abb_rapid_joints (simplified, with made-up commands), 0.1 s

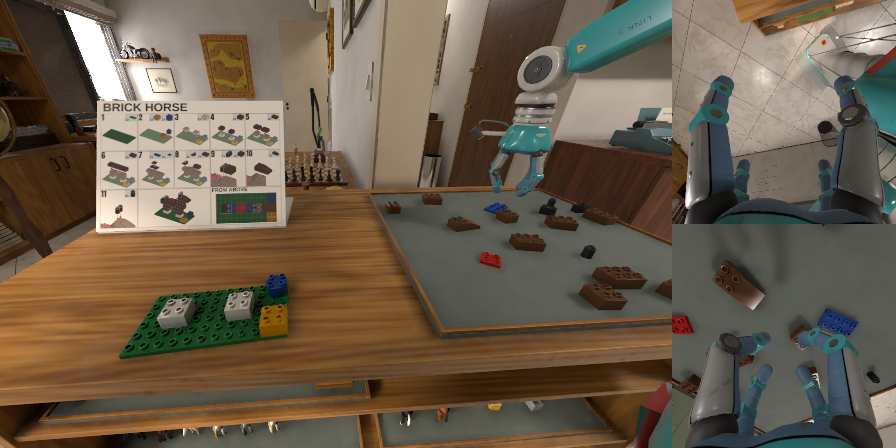R joints 56 102 -83 86 -73 63 -75, 343 -651 930, -1 -2 -100, -39 -92 2, 43, tips 0 -29 123, 29 0 124, 0 28 123, -28 0 123. L joints 127 89 -80 108 -47 114 -35, 305 327 1307, 0 0 -100, 0 -100 0, 126, tips 0 73 123, 73 0 123, 0 -73 123, -73 0 123. Torso joints 477. Base. Head -35 28. Camera 151 -53 1100, 72 -51 -46, -58 -82 0
T_ROB_R: MoveAbsJ [55.9,102.2,-83.2,85.5,-72.5,63.2,-74.9], v10, fine, tool0;
T_ROB_R: g_MoveTo 43.5;
T_ROB_R: Set_thumb [0.0,-28.6,123.3];
T_ROB_R: Set_index [28.8,0.0,123.6];
T_ROB_R: Set_middle [0.0,28.3,122.6];
T_ROB_R: Set_ring [-28.0,0.0,123.3];
T_ROB_L: MoveAbsJ [127.3,88.6,-79.6,107.9,-47.3,113.9,-35.3], v10, fine, tool0;
T_ROB_L: g_MoveTo 126.1;
T_ROB_L: Set_thumb [0.0,72.7,123.1];
T_ROB_L: Set_index [72.8,0.0,123.1];
T_ROB_L: Set_middle [0.0,-72.8,123.1];
T_ROB_L: Set_ring [-72.8,0.0,123.1];
Set_torso [477.4];
Set_base [0.0,0.0,0.0];
Set_head [-35.3,27.5];

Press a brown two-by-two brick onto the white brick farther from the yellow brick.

T_ROB_R: MoveAbsJ [58.1,100.1,-89.4,78.1,-68.5,61.2,-82.7], v300, fine, tool0;
T_ROB_R: g_MoveTo 43.9;
T_ROB_R: Set_thumb [0.0,-28.6,123.4];
T_ROB_R: Set_index [28.2,0.0,122.8];
T_ROB_R: Set_middle [0.0,28.4,122.6];
T_ROB_R: Set_ring [-28.3,0.0,123.4];
T_ROB_L: MoveAbsJ [127.4,88.6,-79.5,107.7,-47.3,114.1,-35.3], v10, fine, tool0;
Set_torso [476.3];
Set_base [0.0,-0.1,0.0];
Set_head [-35.2,27.5];
